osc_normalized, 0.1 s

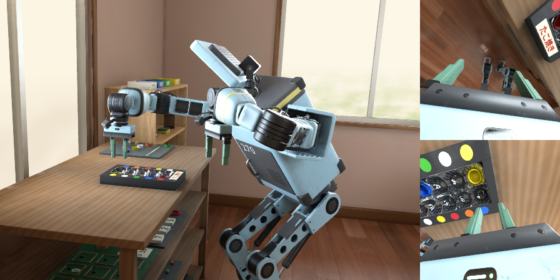R 628 -188 83, 1 -1 -100, 80 -59 1, 36. L 373 144 132, 1 0 -100, 0 -100 0, 110. Base. Camera 1024 1337 453, -45 -87 -19, -89 45 4

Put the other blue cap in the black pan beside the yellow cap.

[-0.062, -0.167, 0.000, 0.000, 0.000, 0.000, 0.31, 0.000, 0.000, 0.000, 0.000, 0.000, 0.000, -1.00, 0.000, 0.000, 0.000]
